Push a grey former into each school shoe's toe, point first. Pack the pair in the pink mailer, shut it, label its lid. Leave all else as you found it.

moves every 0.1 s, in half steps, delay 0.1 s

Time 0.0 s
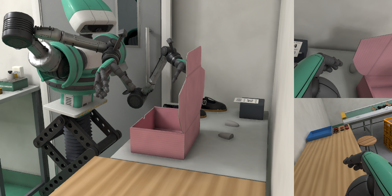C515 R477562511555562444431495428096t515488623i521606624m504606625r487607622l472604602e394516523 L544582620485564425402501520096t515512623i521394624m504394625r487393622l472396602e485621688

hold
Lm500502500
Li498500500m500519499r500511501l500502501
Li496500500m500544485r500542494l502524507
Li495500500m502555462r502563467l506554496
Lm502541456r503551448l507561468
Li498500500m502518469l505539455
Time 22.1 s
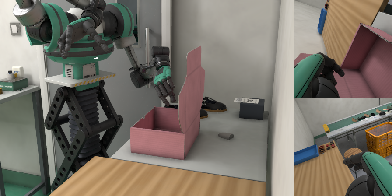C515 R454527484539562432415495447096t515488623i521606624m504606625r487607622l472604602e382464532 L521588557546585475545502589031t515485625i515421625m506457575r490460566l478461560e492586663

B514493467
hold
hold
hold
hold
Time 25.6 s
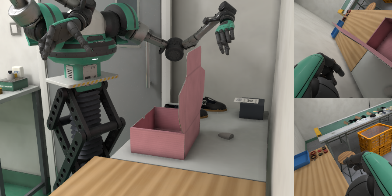C515 R445527478533562429411495454096t515488623i521606624m504606625r487607622l472604602e376464530 L582548594515594469551519584031t515485625i515421625m506457575r490460566l478461560e535552668

L503606460512512497500
L499598463510510498500
L496592466508508498500
L496590468507508496500
L494590468507508496500
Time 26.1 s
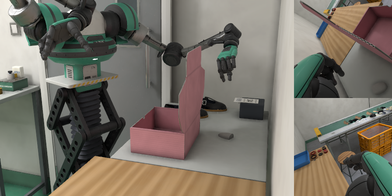C515 R445527478533562429411495454096t515488623i521606624m504606625r487607622l472604602e376464530 L582574584514596477559511580031t515485625i515421625m506457575r490460566l478461560e532557662

L494590468508508498500
L496590468508508498500
L496590468508510498500
L496590468507508496500
L494588468507508496500
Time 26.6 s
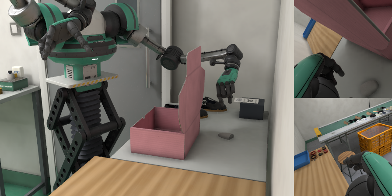C515 R445527478533562429411495454096t515488623i521606624m504606625r487607622l472604602e376464530 L581597576514597482565504576031t515485625i515421625m506457575r490460566l478461560e530561654

L495582470507508496500
L497554480
L498520492502502500500
L500500500
hold
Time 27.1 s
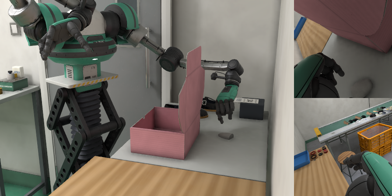C515 R445527478533562429411495454096t515488623i521606624m504606625r487607622l472604602e376464530 L580611571515598486569500573031t515485625i515421625m506457575r490460566l478461560e529561646

hold
L503526497
L504552493
L504566491
L504558493
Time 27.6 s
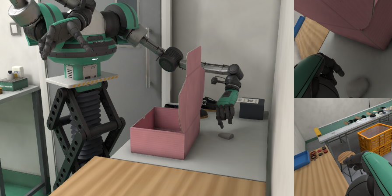C515 R445527478533562429411495454096t515488623i521606624m504606625r487607622l472604602e376464530 L581618571515598486569500573031t515485625i515421625m506457575r490460566l478461560e528561644

L503546495
L501536498
L502518500
hold
hold
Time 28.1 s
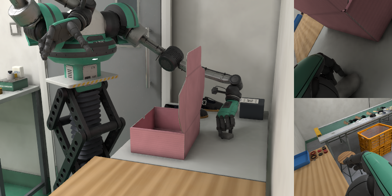C515 R445527478533562429411495454096t515488623i521606624m504606625r487607622l472604602e376464530 L581627570515598486569500573031t515485625i515421625m506457575r490460566l478461560e528559637

L500500500
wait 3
L500500500
L500502500
hold
L500502500t500495500i500505500
hold
Li500505500
Lt500495500i500505500
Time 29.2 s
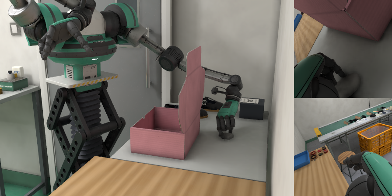C515 R445526478533562429411495454096t515488623i521606624m504606625r487607622l472604602e376464530 L581627570515598486569500573028t515483625i515424626m506457575r490460566l478461560e528559637

Lt500495500i500505500
Lt500495500i500506500
Lt500494500i500506500
Lt501497500i500503500
Lt501495499i501505499m500500499l500500499
Lt501490498i501510498m500500497r500500497l501500498
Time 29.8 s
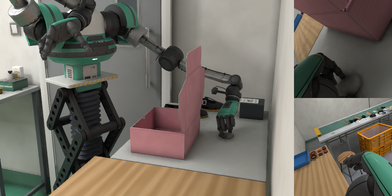C515 R445527478533562429411495454096t515488623i521606624m504606625r487607622l472604602e376464530 L581627570515598486569500573021t514479625i515429626m506457574r490460566l478461559e528559637

Lt502487497i502513497l501500497
Lt501488497m500500497r500500497
Lt501487497i502514497m500500497r500500497l501500497
Lm500500497
Lm500500497r500500497l500500498
Lm500500497r499500497l500500498
hold
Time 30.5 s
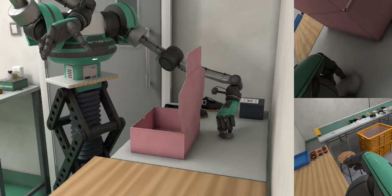C515 R445527478533562429411495454096t515488623i521606624m504606625r487607622l472604602e376464530 L581627569515598485569500573019t515477624i515430626m507456569r491460561l479461555e528559637

L499498502m500500497r500499497l500499498
L499468504
L499434504t501489498i501512497m500500497r500499498l500499498
L499408502t500493499i500508498m500499498r499499499l500499499
L499400502498498500500t501492499i501509498r499498500
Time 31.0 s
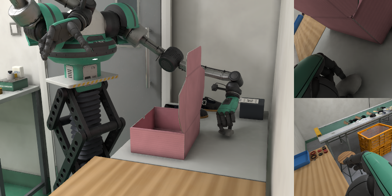C515 R445527478533562429411495454096t515488623i521606624m504606625r487607622l472604602e376464530 L581621570515598486569500573019t515477624i515430626m507456565r490459557l479460552e528560641

L500386502495494503500t501490498i501510498r500498500
L502376500491492504500t501488498i502511498r500499499
L504370499489490507500t501487497i502512497r500499499
L504370499491490506500t501486497i502513497l500499499
L502368500491488504500
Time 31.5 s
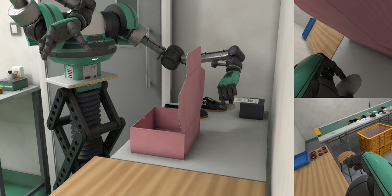C515 R445527478533562429411495454096t515488623i521606624m504606625r487607622l472604602e376464530 L581592570514597481565505576020t515478625i515431626m507455563r490457556l478459552e531559648

L496370499491488504500
L492370500491490504500t501488498i501512497m500499499
L487370499491490504500t501489498i501511498
L483370498491490504500t500493499i500507499m500500501l501501501
L476372495491492504500m500501502r500501501
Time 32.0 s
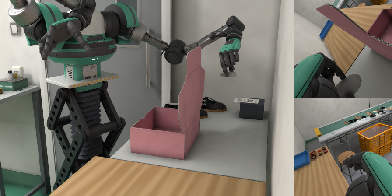C515 R445527478533562429411495454096t515488623i521606624m504606625r487607622l472604602e376464530 L580559570513596475557514581020t515478625i515431626m506455563r490457556l478458551e535552648

L465376492493492504500t500493499m500501503r500501502l501501502
L454380490495494503500r500501502
L439390486497496503500
L423404480
L402434470502502500500e503484485
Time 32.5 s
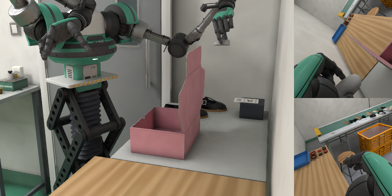C515 R445527478533562429411495454096t515488623i521606624m504606625r487607622l472604602e376464530 L570529568512595470551520584020t514478625i514430626m507456565r490458558l479459553e538543644

L391466465505506497500e503490495
L385504460509510496500e496504491
L387530457512514497500t501491498i502509498
L392552454512516497500t501490498i502510498
L403562456514516497500t500491498i501509498m500500499r500499499l500500499
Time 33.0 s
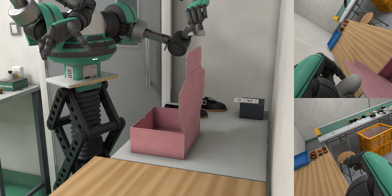C515 R445526478533562429411495454096t515488623i521606624m504606625r487607622l472604602e376464530 L544522559513596475556514582020t515478625i515430626m507456565r490458558l479459553e537542640

L416566459513514495500t500493499i500507498
L427564462511514495500l501500500
L433564463511514495500m500500501r500501501l500500501
L438560466509514496500m500500502
L460540479
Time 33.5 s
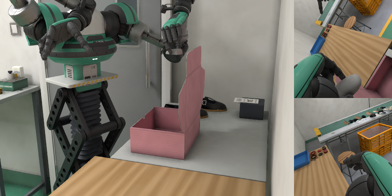C515 R445527478533562429411495454096t515488623i521606624m504606625r487607622l472604602e376464530 L523538549515598484566503575020t514478625i514431625m507456565r490457558l479459553e532548633

L484516492502504500500
hold
L502498501
hold
hold
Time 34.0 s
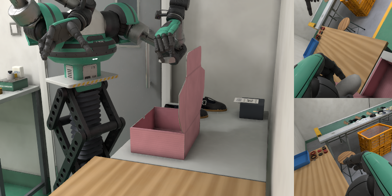C515 R445527478533562429411495454096t515488623i521606624m504606625r487607622l472604602e376464530 L518544546515598486569500572020t514478625i514430625m507456566r490458559l478459553e530550631

hold
B498495503
B495487509
B492477516
B489469522
B487462526
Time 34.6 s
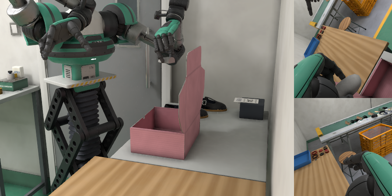C515 R445526477535562430413494452096t515488623i521606624m504606625r487607622l472604602e374464527 L516544547515598486568500574020t514478625i514431625m507456566r490458559l478459553e526550631

B485458530
B485456531
B485456531
B486459529
B488464526
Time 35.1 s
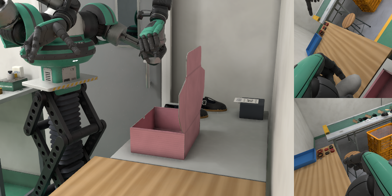C515 R439527468542562434418495443096t515488623i521606624m504606625r487607622l472604602e365464511 L503543544517598488560500580020t514478625i514430625m507456566r490458559l478459553e505550630

B490470521
B492478515
B495488509
hold
hold
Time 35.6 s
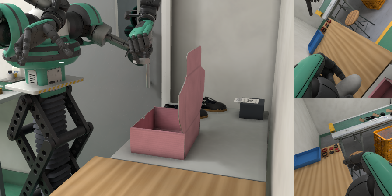C515 R436527461546562437422495438096t515488623i521606624m504606625r487607622l472604602e359464500 L494543542518598489554499584020t514478625i514430625m507456566r490458559l478459553e492550628

hold
hold
hold
hold
hold
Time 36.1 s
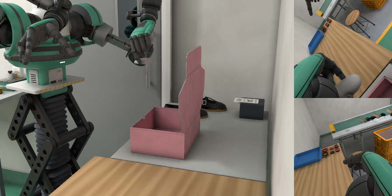C515 R437527462546562437422495438096t515488623i521606624m504606625r487607622l472604602e360464500 L496544543518598489554500584020t514478625i514430625m507456566r490458559l478459553e492550628

hold
hold
hold
L520516540500470498500
L539532583500442498500
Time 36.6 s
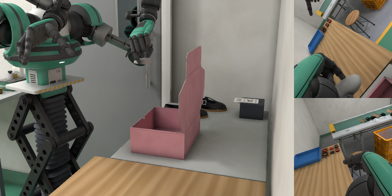C515 R437526462546562437422495438096t515488623i521606624m504606625r487607622l472604602e360464500 L495544543518598489554500584020t514478625i514430625m507456566r490458559l478459553e492550628

L552542611500426498500
L553542611500426498500t500491498i502509498
L555544608501426496500t500490498i502510498m500500499r500499499
L556544604503426495500t500488498i502511498m500500498r500499498l500500499e465518601
L556544602503426497500t501487498i502512498m500500497l500499498e462514591
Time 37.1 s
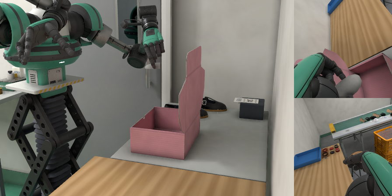C515 R437526462546562437422495438096t515488623i521606624m504606625r487607622l472604602e360464500 L508553567523597500500500600020t514478624i515431625m507456566r490458559l478459553e488558655

L556544602501426498500t501486497i502513497m500499498e461508584
L558546603503426497500m500499498r500499499
L560544605503426497500
L560546605503426497500i501513497
L560546605503426497500
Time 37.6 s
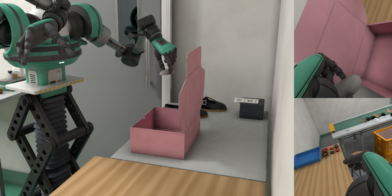C515 R436527462546562437422495438096t515488623i521606624m504606625r487607622l472604602e359464500 L520563591521597514445500584020t514478624i516431626m507455563r490457557l478458551e478559676

L560548603506424499500
L560548605506424499500
L560548605506422499500
L561548607506422499500
L560548605504420501500t502487498
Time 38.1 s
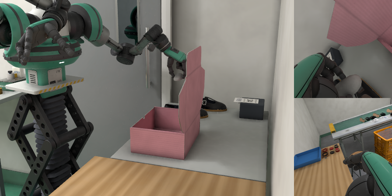C515 R436527462546562437422495438096t515488623i521606624m504606625r487607622l472604602e359464500 L535574617510596526406500534020t514477624i515431626m507455563r490457556l478458551e472559684

L558550605504418501500
L558548605504418501500
L556548604507418502500
L551544601505418503500
L546542596505420503500
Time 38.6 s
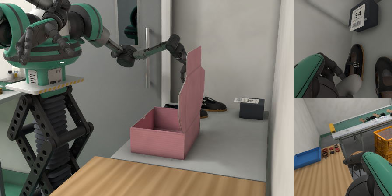C515 R436527462546562437422495438096t515488623i521606624m504606625r487607622l472604602e360464500 L551587646487595528409500459020t514478625i515431626m507455563r490457556l478458551e474562679

L540538587504426501500
L535534578505432503500
L530530571503436503500
L526526564501442504500
L515518537500464502500
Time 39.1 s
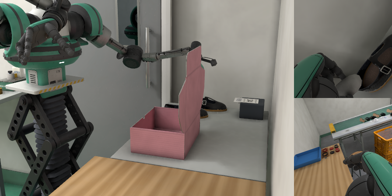C515 R437527462546562437422495438096t515488623i521606624m504606625r487607622l472604602e360464500 L560595666472594518447500415020t514478625i515431626m507455563r490457556l478458551e482560668

hold
L500504498502498500500
Lt502490498i501509498
Lt502493499i500506499m500500501r499501500
Lm500501502r500501501l501501501
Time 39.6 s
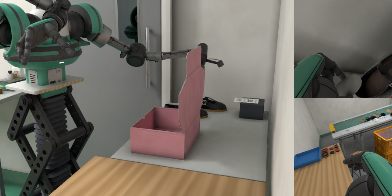C515 R436527462546562437422495438096t515488623i521606624m504606625r487607622l472604602e360464500 L562598673468594512467501406020t514478625i515431626m507455563r490457556l478458551e486557664

Lm500501503r500501502l501501502
L500500498m500501503
hold
hold
hold
L502528500
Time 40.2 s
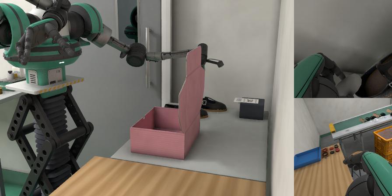C515 R437527462546562437422495438096t515488623i521606624m504606625r487607622l472604602e360464500 L562598673468594512466500406020t515478625i515430626m507456566r490458558l479459553e486557663

L506556501t499493499r500501501l500500501
L508568500
L512558499i501508498
L517542496t500491498i501509498
L521526493t500493499i501507499r500499499l500500499
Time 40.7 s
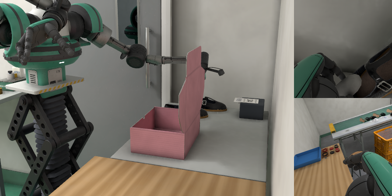C515 R437527462546562437422495438096t515488623i521606624m504606625r487607622l472604602e360464500 L564610673468594512466500406020t514478625i515430626m507456566r490459559l478459554e487558659

L517510494t500497500i500502500r500500499l500500499
Lt500501500i500499500r500501500l500500501
Lt500501500i500499500r500500501l500500501
Lt500502500i500498500
Lt500502500i500498500
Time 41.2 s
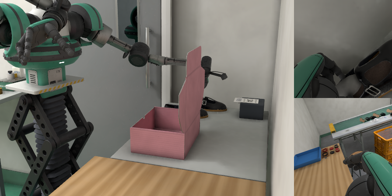C515 R437527462546562437422495438096t515488623i521606624m504606625r487607622l472604602e360464500 L567613671468594512466500406022t514480625i514429626m507456566r490459559l478459554e489556654

hold
Lt501500500m500500503r500500502l500500501
Lt501498500m500500505l501502503
Li501501500m500500506
Lt500498499m500501504r500500502l501501503
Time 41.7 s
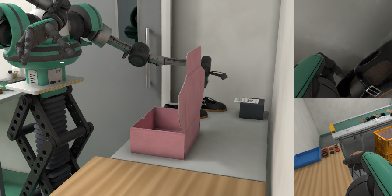C515 R437527462546562437422495438096t515488623i521606624m504606625r487607622l472604602e360464500 L567613672468594512466500406024t515481625i514427626m507456569r490458561l478460555e489556654

Lm500500502
Lm500500502r500500502l500500502
Lr500500502
hold
Lr500501501
Lr500501501
L500500502
hold
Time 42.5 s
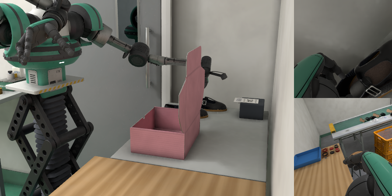C515 R437527462546562437422495438096t515488623i521606624m504606625r487607622l472604602e360464500 L567613672468594512466500406022t515479624i515428626m507457574r490459565l479461559e489556654

Lr500500501
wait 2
L496470501
L493442504498502499500t500503500i499498499
L491432513491514490500t500508500i499492499
L491446521483530479500t501510500i500490500e445524598
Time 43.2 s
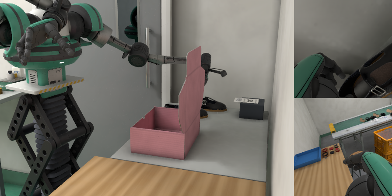C515 R437527462546562437422495438096t515488623i521606624m504606625r487607622l472604602e360464500 L566608672468594512466500406022t515479624i515428626m507457574r490459566l479461559e488556657

L491472529473546472500t500508500
L494496534465554467500
L496524534461556468500
L499536531462550472500i500499500
L501528520475530481500
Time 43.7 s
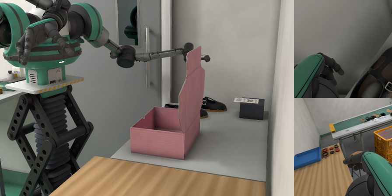C515 R436526462546562437422495438096t515488623i521606624m504606625r487607622l472604602e360464500 L566603678493600496433492426037t515489624i515418626m507457574r490459566l479461559e470562683

L502512510
L502502501498502499500
L500502500
hold
L498518500501500506500
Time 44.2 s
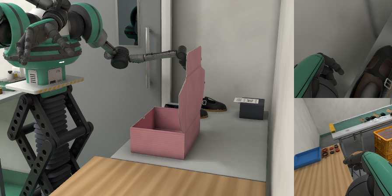C515 R437527462546562437422495438096t515488623i521606624m504606625r487607622l472604602e360464500 L566606680499599486422491438038t515489624i515417626m507457574r490459566l479461559e463564687

L497546503500500518500
L496566501502500524500
L496572499501500522500
L497560495501504506500
L502538491500508484500
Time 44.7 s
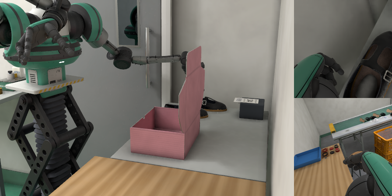C515 R437527462546562437422495438096t515488623i521606624m504606625r487607622l472604602e360464500 L565618681486598487424481438038t515489624i515417626m507457574r490459566l479461559e468564683

L511518485501514461500
L520502479499518445500
L528492479501522436500
L535488481503526436500
L541488484506526441500
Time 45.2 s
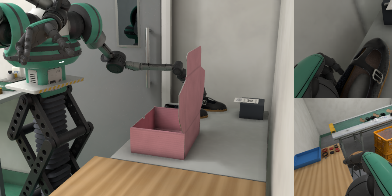C515 R436526462546562437422495438096t515488623i521606624m504606625r487607622l472604602e360464500 L570622677516598487415507448038t515489624i515417626m507457574r490459566l479461559e457570685

L544488485510526446500
L546490485513526450500
L546490485517526451500
L543490483519526452500
L541492484520522456500
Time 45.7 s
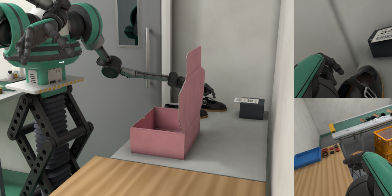C515 R437527462546562437422495438096t515488623i521606624m504606625r487607622l472604602e360464500 L582619673556582487419550471038t515489624i515417626m507457574r490459566l479461559e453576679

L537496483516516463500
L531498484507508478500
L522498489502502489500
hold
L502498500500500498500
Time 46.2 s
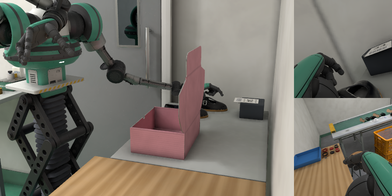C515 R437527462546562437422495438096t515488623i521606624m504606625r487607622l472604602e360464500 L591617669573567487432572486038t515489624i515417626m507457574r490459566l479461559e460579667

hold
hold
L477498506499498506500
L451496512501496512500
L436490516502496516500
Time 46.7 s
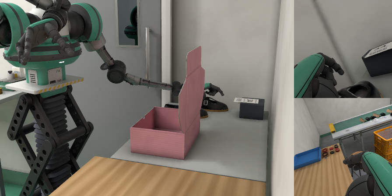C515 R437527462546562437422495438096t515488623i521606624m504606625r487607622l472604602e360464500 L590617669573567487431571486038t515489624i515417626m507457574r490459566l479461559e458580667

L438478517500498518500
L442456516499498523500
L450438516501498529500
L464422511501500531500
L477420508499502531500
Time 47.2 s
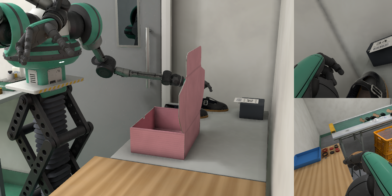C515 R436526462546562437422495438096t515488623i521606624m504606625r487607622l472604602e360464500 L575609674560579490420559484038t515489624i515417626m507457574r490459566l479461559e444574687

L490444500499502521500
L498476499
hold
hold
hold
